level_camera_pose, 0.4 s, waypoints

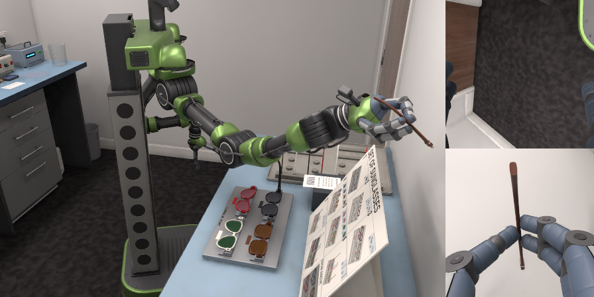R 325 294 691, 27 -22 -94, -70 63 -35, 0, tips 0 -9 145, 12 7 146, -12 7 147. L -82 982 1848, 53 84 -9, -84 53 8, 126, tips 0 75 145, 12 -74 147, -12 -74 147. Base. Camera 1652, -1 44 90, 100 2 0
R581573423527478406430563465000t500500500i500500500m500500500 L480746712553584491416553508126t500500500i500500500m500500500 B500500500

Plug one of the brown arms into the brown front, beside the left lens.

R556592433571478433441535427000t500509496i500493497m500493497 L479746712
